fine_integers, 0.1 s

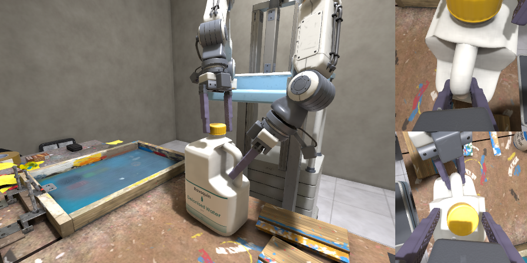R 734 67 266, 16 18 -97, 95 -29 10, 66. L 745 129 164, 10 -56 -82, -98 -18 0, 24. Camera 1149 324 381, -76 -60 -25, -62 79 -1
73384,6706,26602,-24614,-18341,-3606,6642,74462,12866,16371,20581,-17131,6493,2423

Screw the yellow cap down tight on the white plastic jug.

73495,6561,26618,-19294,-24745,-744,6642,74466,12866,16385,20582,-17143,6494,2204
